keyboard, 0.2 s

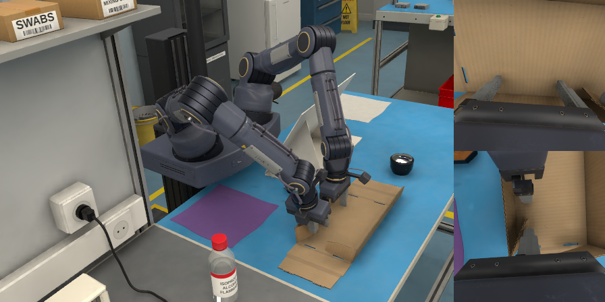R 175 838 1080, 20 94 27, 80 0 -59, 0. L 256 866 1187, 0 100 0, -61 0 -79, 109. Base. Camera 880, -4 47 88, 100 8 0

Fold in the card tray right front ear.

R> a2 w7
